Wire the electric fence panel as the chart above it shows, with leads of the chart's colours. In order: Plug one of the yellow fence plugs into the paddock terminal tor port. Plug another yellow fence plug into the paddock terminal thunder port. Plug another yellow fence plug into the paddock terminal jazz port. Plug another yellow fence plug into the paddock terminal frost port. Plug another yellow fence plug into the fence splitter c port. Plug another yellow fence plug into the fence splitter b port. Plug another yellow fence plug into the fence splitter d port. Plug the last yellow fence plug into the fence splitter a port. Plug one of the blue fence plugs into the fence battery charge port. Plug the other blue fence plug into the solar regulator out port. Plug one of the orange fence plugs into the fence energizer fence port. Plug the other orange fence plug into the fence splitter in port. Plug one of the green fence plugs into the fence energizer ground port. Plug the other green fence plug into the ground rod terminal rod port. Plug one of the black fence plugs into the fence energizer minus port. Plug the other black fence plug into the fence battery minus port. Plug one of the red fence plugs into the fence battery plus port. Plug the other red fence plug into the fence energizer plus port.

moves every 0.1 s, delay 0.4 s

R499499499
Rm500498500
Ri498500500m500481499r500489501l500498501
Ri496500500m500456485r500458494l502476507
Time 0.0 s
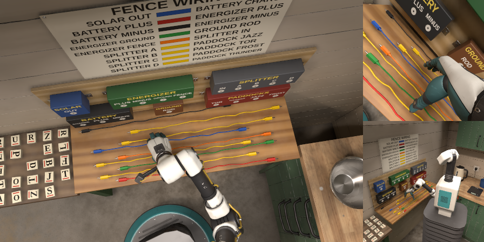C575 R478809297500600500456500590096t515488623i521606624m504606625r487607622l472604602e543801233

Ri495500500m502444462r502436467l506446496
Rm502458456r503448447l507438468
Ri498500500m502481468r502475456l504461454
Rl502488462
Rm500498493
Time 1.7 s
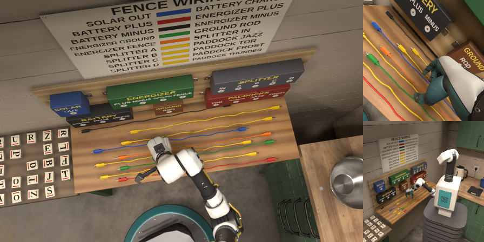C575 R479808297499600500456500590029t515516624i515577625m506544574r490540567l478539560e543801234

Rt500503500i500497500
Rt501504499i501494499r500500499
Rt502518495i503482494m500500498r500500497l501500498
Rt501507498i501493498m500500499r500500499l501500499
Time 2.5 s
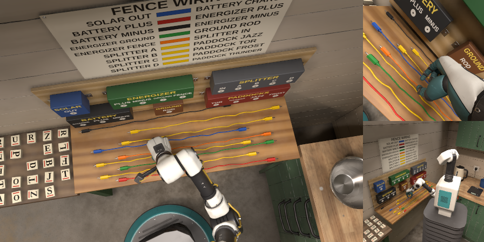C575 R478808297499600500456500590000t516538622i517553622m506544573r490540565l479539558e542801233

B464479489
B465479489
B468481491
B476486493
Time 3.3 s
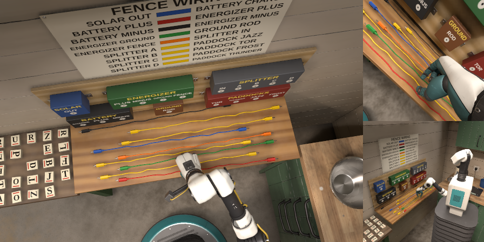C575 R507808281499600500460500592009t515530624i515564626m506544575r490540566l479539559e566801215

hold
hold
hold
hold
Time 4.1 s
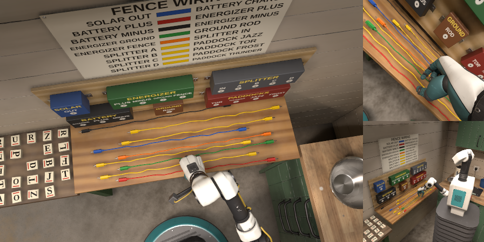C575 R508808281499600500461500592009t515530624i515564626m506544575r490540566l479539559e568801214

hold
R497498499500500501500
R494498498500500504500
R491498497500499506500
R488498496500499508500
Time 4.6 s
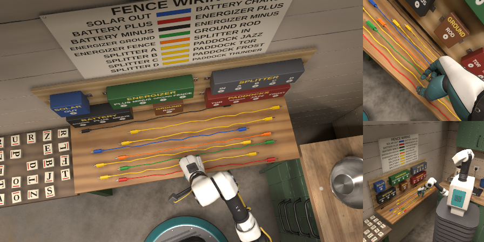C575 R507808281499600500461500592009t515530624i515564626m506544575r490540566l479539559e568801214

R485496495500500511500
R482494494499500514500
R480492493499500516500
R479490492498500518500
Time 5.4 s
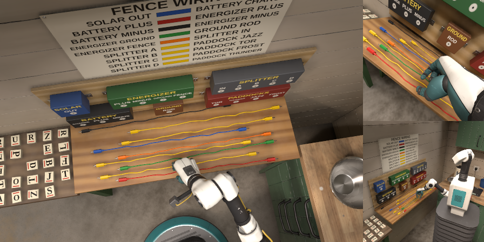C575 R495805277470595497462491592009t515530624i515564626m506544575r490540566l479539559e570802211

R482472491490504531500
R486468492488506533500
R492465495485507535500
R499463499483507536500
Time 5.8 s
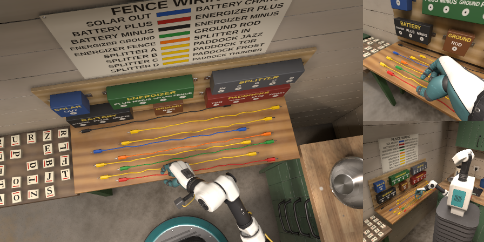C575 R485796273436576490469487594009t515530624i515564626m506544575r490540566l479539559e574802207

R507461504481509537500
R515461510479510539500
R523465516478512540500
R532471521476513540500
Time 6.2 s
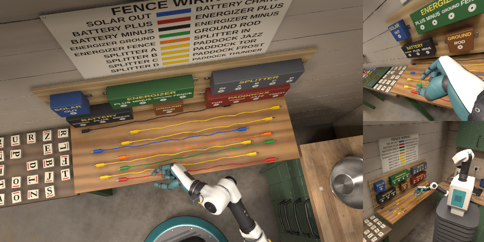C575 R481778271405528485484498599009t515530624i515564626m506544575r490540566l479539559e577802202

R541477526474514540500
R550486530473516541500
R556495533473517541500
R560501535472518544500
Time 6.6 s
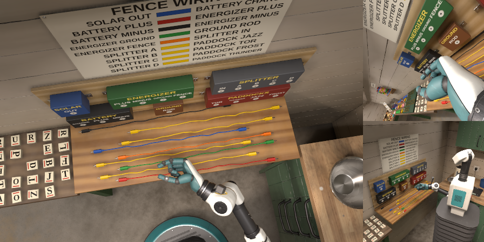C575 R490764278403477499494523597009t515530624i515564626m506544575r490540566l479539559e582801196

R559501534473518547500e497501493
R556501531476517550500e493503499
R550503526480515550500
R545508521483514549500
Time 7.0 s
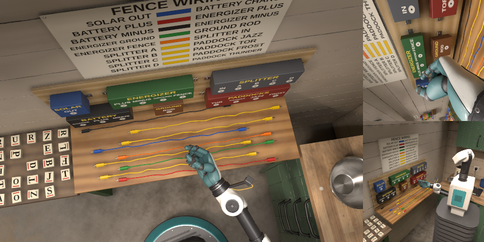C575 R515759293435434538491557582009t515530624i515564626m506544575r490540566l479539559e585800190

R542513516485514547500
R538518512487514546500
R534522508489514545500
R529525505490513542500
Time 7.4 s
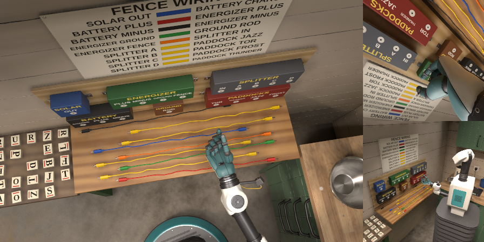C575 R540761306498428570462565566009t515530624i515564626m506544575r490540566l479539559e581802190

R524527502491513540500
R519528500492513538500
R514528498493513535500
R510527496494513531500
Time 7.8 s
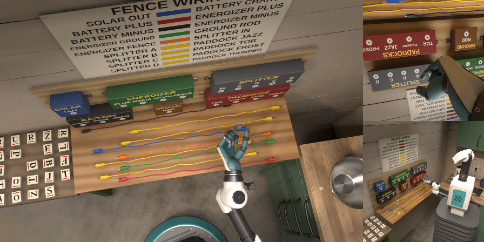C575 R558774311554464576437542565009t515530624i515564626m506544575r490540566l479539559e576804192

R507525495495512528500
R505524495495511525500
R503521494495511523500
R500518494496510520500
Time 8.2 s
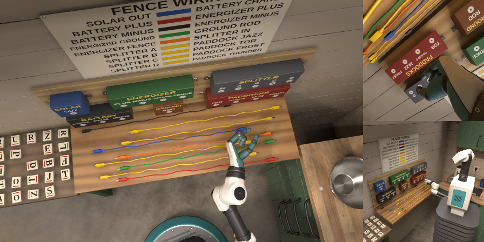C575 R565786310574499567435521573009t515530624i515564626m506544575r490540566l479539559e571805193

R499515495497508516500
R499512496497507513500
R499509496498506510500
R498506497499504507500
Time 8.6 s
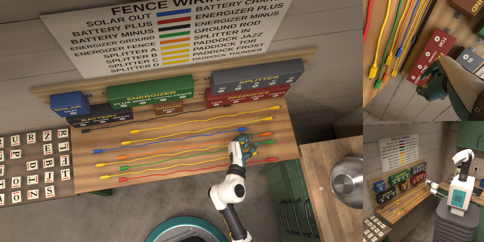C575 R567797307579530553443505582009t515530624i515564626m506544575r490540566l479539559e568806193

R498504498499502504500
hold
hold
hold
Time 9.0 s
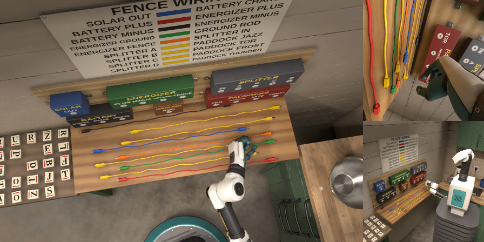C575 R567803306577545545450499586009t515530624i515564626m506544575r490540566l479539559e566806194

R498509506t500498500i499502500
R498519512
R497525516
R497523515500500500500i500501500
R498514509
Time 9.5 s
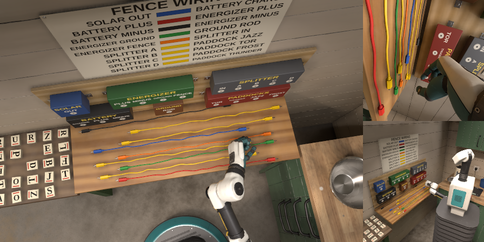C575 R567803306577545545450499587009t515530624i515564626m506544575r490540566l479539559e566806194

R499504503
hold
hold
hold
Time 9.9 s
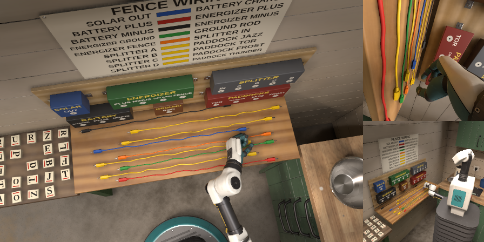C575 R566814312577545544450500587012t515528624i515565626m506544575r490540566l479539559e564806197

hold
R499507500
R499514499
R499516499
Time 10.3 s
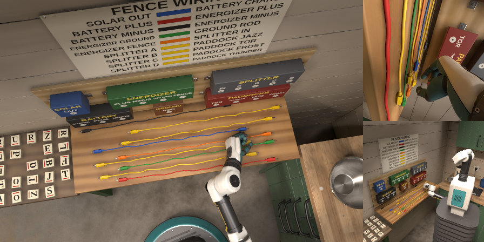C575 R566814312577545545450500587012t515528624i515565626m506544575r490540566l479539559e564806197

R499512498
R500507494
R501502490
R500500494
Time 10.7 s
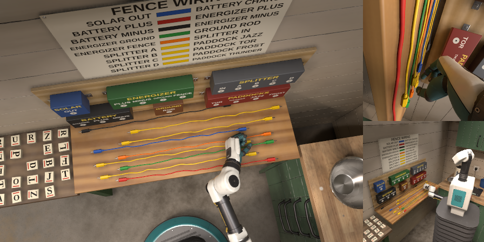C575 R566819312577545545450500587012t515528624i515565626m506544575r490540566l479539559e565806196

R499501500
R499505502
R499508501
R499506499
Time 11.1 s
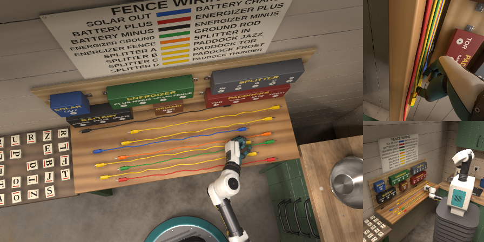C575 R566821309577545545450499587012t515528624i515565626m506544575r490540566l479539559e566806193

Ri500501500
Rt501505500i501494500
hold
Rt501505500i501493499
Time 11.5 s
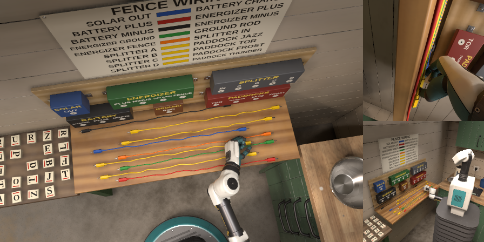C575 R566823310577545545450499587012t514528624i515565626m506544575r490540566l479539559e565806194

Rt501505500i501490499
Rt501505500
Rt501505500i501491499
Rt501506500i501494499
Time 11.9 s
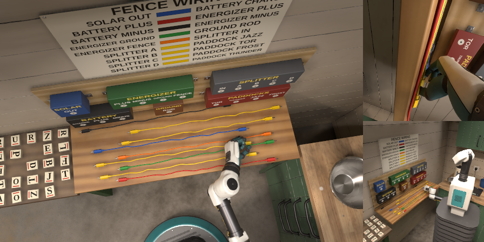C575 R566823310577545545450499587007t514532624i515564626m506544574r490540566l479539559e565806194

Rt502505499i502490498
Rt502513496i503481494m500500498r500500498l500500499
Rt503520493i505473491m500500497r500500497l501500497
Rt503522491i505471489m500500497
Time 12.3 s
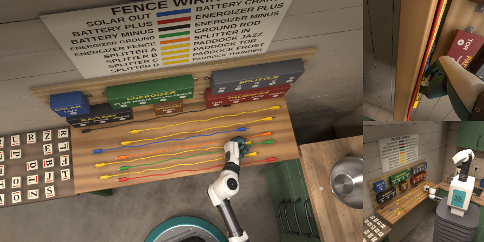C575 R566823310577545546450498586004t514534625i515562627m506544574r490540566l479539559e565806194

Rm500500497r500500497l501501497
Rm500500497r500500497l501501497
Rm500500497
Rm500500497r500500497l500500498
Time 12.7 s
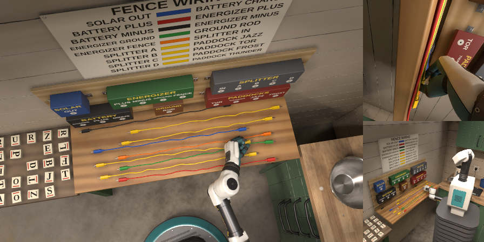C575 R566822310577545546450498586000t514538624i516558627m506544572r490540564l479539557e565806194

R500503499
R500501499m500500497r500501497l500500498
R500498498
R500496498m500500497r500501498l500501498
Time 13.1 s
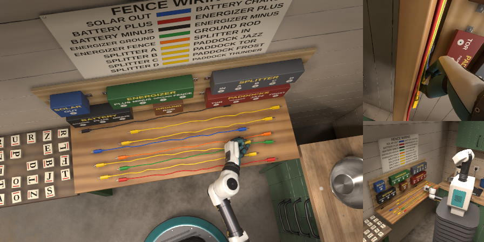C575 R566822310577544546450498586000t514537624i516558627m506544568r490540560l479540554e565806194

R500495499
Rt504515496i502481493m500501498r500501499
Rt504509498i501488496m500501498l500501499
Rt503505499i500494498r499501499
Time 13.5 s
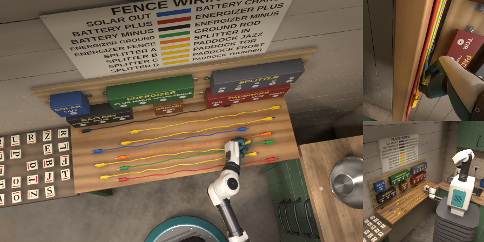C575 R566822310577545545450499587000t513537624i517558627m506544565r490541558l479540552e565806194

Ri500494498r499501499
Rt503506498
Ri501493497r500501499
hold
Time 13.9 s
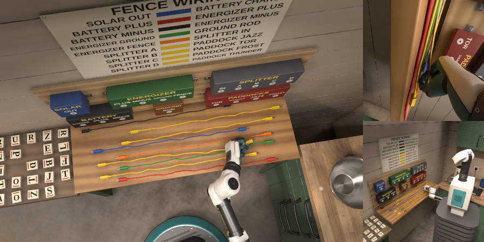C575 R566821310577545545450500587000t513541623i518550625m506545563r490542557l478542551e565806194

hold
R499500500t503505498i500495498m500500501r500500501l500500501
R499502500t503498500i500504500m500500504r500499504l500500503
Rt503490501i499513501m500499509r500498508l501498507
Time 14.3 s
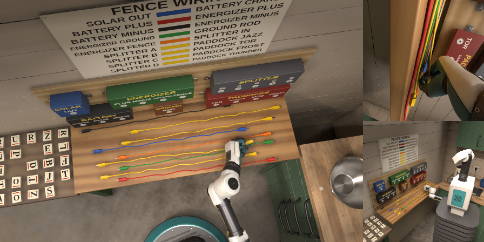C575 R566821310577545545450500587000t512541623i517550625m506545562r490543556l478542551e565806194

R499500499t502487502i498516501m500499506r500499505l501498504
Rt501488501l500499503
Rt502490501m500500502r500500502l500500502
Rt502492500
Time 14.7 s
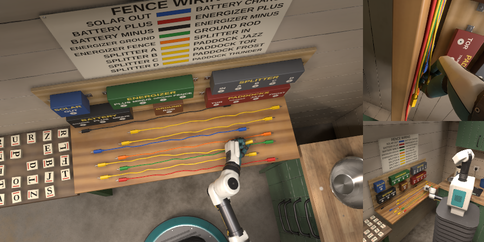C575 R566822310577545545450500587000t514538623i517554625m506544567r490541560l478541554e565806194

Rm500500502r500500502
Rt503496501m500500502r500500502l500500501
Rt503497501m500500502
Rt503498501m500500502
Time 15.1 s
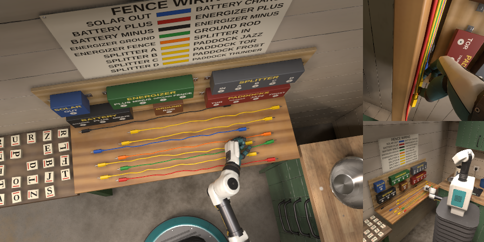C575 R566822310577545545450500587013t514527624i515566626m506544571r490541564l478540558e565806194

R499494500r500499501l501499501
R500490500t502499500i500498499
R501490502499501503500t501506499i501493498r500499500
R501494503498503506500t499504500i500499500
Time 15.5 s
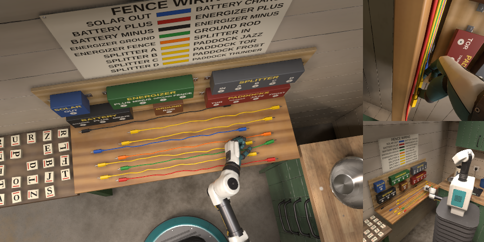C575 R566822310577545545450500587015t514525624i515567626m506544573r490541565l478540559e565806194

R500499503498503507500t500508499i501494499m500500499r500500499
R499503501498502505500t500513497i501489497m500500497r500500497l500500498
R499508500t499499500i499502500m500500501r500501500l500500501
R499511500r500500501l500500501
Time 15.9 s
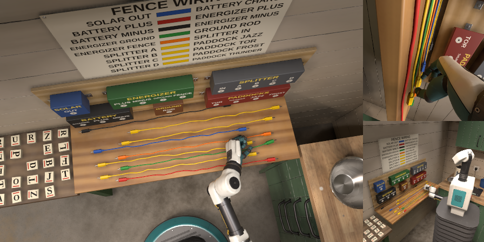C575 R567819311576549542452499588010t516528624i516563624m506544574r490540566l479539559e566806196

R499509499t500493502i499509502m500500502
Rt501495501r500500501
Rt502504500i500500501
Rt502505500i500499501
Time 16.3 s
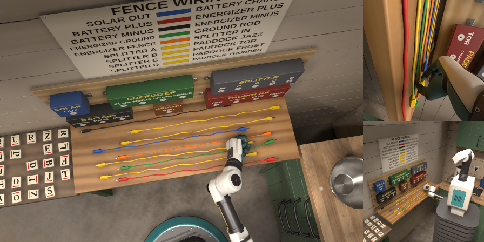C575 R567822311574553540453499588007t514531624i516561624m507544574r490540565l479539560e565806197

Ri500498501
Rt501505500i500497500
Rt501501500i500501500
Rt502508498i501493498m500500499r500500499l500500499
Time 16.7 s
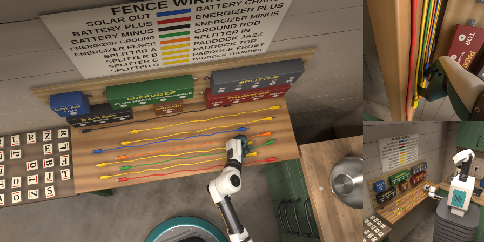C575 R567822311575553541453498588007t514531624i515562625m507544574r490540566l479539560e565806196

Rt503515495i503486495m500500497r500500497l501500497
Rt503520493i503481493
Rm500500497r500500497
Rm500500497r500500497l501500497
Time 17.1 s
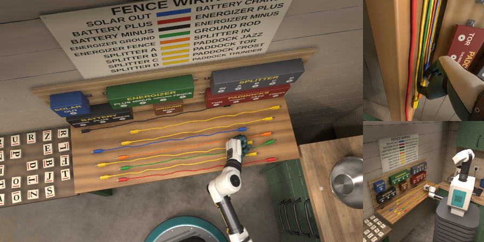C575 R567822311574553541453498588004t514533624i515561625m507544574r490540566l478539559e566806196

Rm500500497
Rm500500497r500500497
Rm500500497r500500497l500500498
R500503499
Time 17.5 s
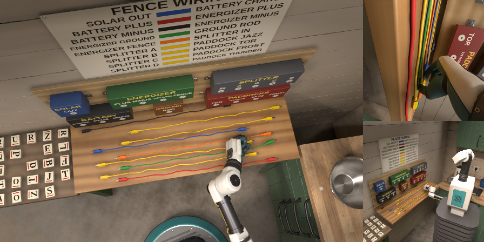C575 R566822311574553541453498588002t514535624i516560625m507544570r490540562l479539557e566806196

R500501499m500500497r500501497l500501498
R500498499
R500495499m500500497l500501499
R500494499
Rt502512496i502487496m500501498r499501499l500501499
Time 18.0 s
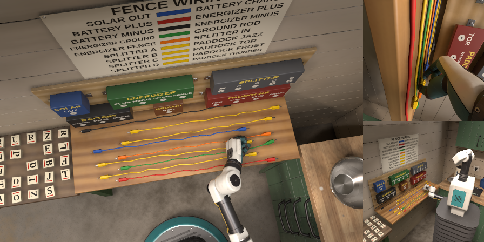C575 R566822311574553541453498588002t514535624i516560625m507544567r490540559l479539553e566806196

Rt501507498i501492498
R498498500l500501499
Rr500502499l500501499
hold
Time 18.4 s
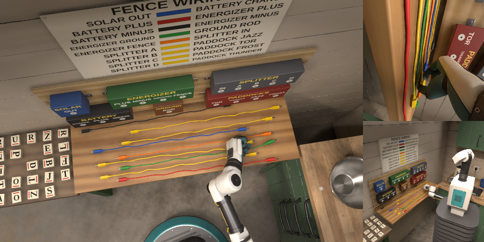C575 R567821311574553540453499588002t514535624i516559625m507544564r490541557l479540552e566806197

hold
R496490497501498501500
R494482496501496502500
R494478495502491503500
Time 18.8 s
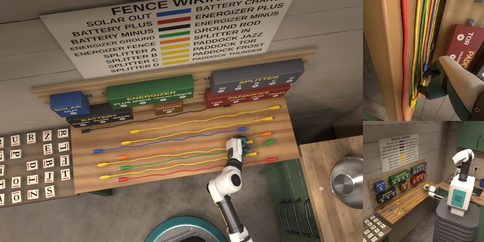C575 R567821311574553540453499588003t514534624i516559625m507545563r490543556l478542551e565806197

R495478496503486504500
R495479498504483505500
R492481501504482506500
R488484503504482507500
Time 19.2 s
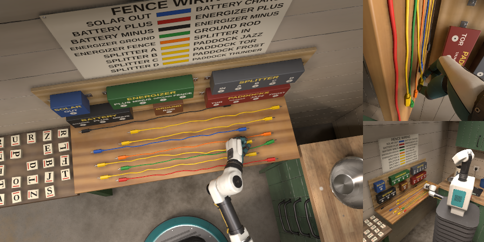C575 R565816310570555546448496585003t514534624i516559625m507545563r490543556l478542551e568805195

R485486505504482506500
R483488507504481506500
R481489509504481506500
R480490510504482507500t501509497
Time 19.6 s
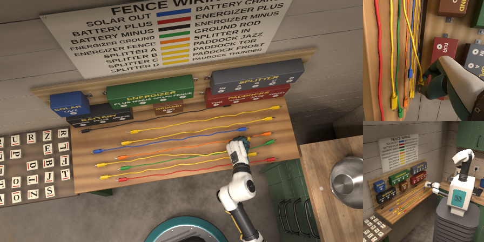C575 R561808311551557564429486569003t514534624i516559625m507545563r490543556l478542551e583801193

R480491510504482507500t502511496i502489496
R480491510503481507500t502513496i502487495
R481491510503481506500t502515495i503486494
R483492510503483506500t502517494i503485494
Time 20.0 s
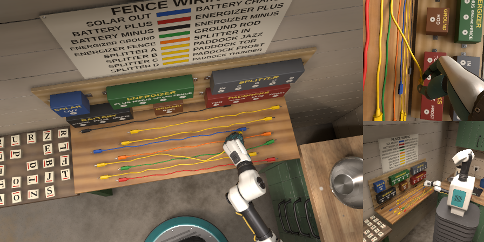C575 R553804315527557578415476547003t514534624i516559625m507545563r490543556l478542551e593796196

R485494510503484506500t502520493i503484493
R488495509503486505500i502484494
R492496508503488504500
R494497507502490504500t502516494i502487495
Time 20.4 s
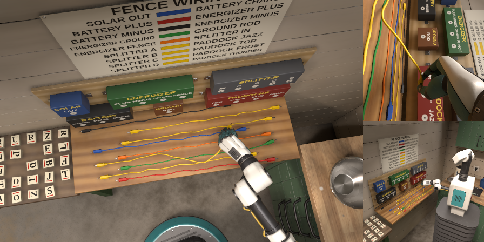C575 R544801319501554584408466522003t514534624i517558624m507545563r490543556l478542551e600790203

R494497506501491503500t502514495i502488495
R495498506501491503500t502511497i502491497
R496498506501491503500t501508498i500494498
R497498506501491503500t501510497i501493498
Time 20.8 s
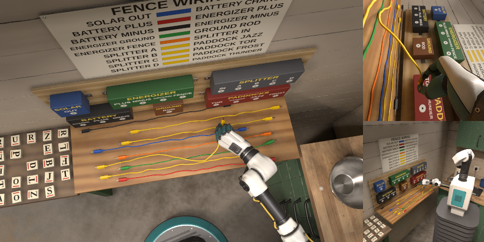C575 R540800323482550585409460504002t514534624i516558624m507545563r490543556l478542551e606783210

R497498505501491503500t501509497i501494498
R497498507502490503500
R497498511503487504500t501508498
R498498513503485505500
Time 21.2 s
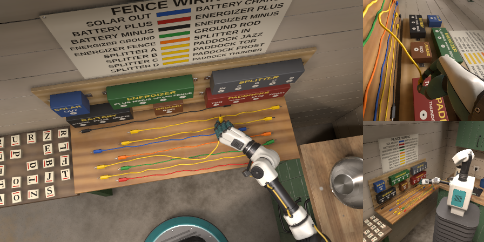C575 R539799326470547583410456493003t514534624i516559624m507545563r490543556l478542551e609777217

R498498508502490504500
R498498502
hold
hold
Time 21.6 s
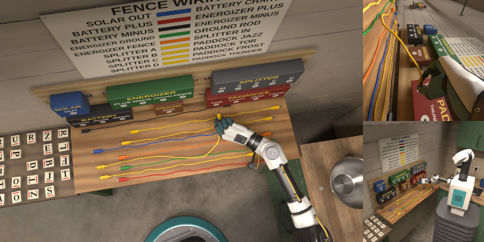C575 R538799330453542578416452476003t514534624i516559625m507545563r490543556l478542551e604777225

hold
hold
R498499504499501500500
R498498507498502500500
